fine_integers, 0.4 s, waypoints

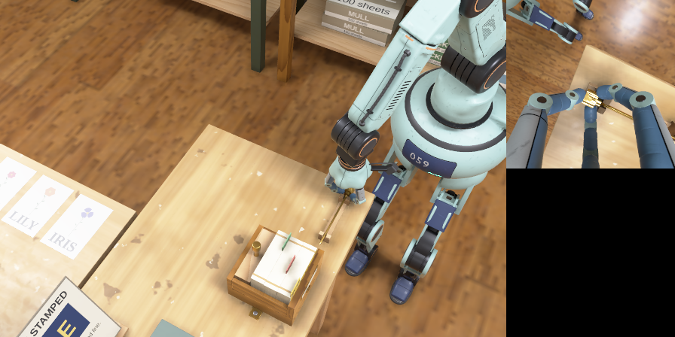R 324 -107 27, -16 0 -99, 99 2 -16, 17, tips 0 -15 145, 18 7 144, -13 7 144. Base. Camera 1055 137 1143, -47 -34 -81, -58 81 0
32437,-10703,2704,-21165,-21576,1678,1738,0,-1542,14454,1812,745,14430,-1310,742,14386,0,0,0

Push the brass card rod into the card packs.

32485,-9965,5253,-21520,-21188,1652,212,0,-166,13669,-77,146,13442,471,-313,13211,0,-5,-2
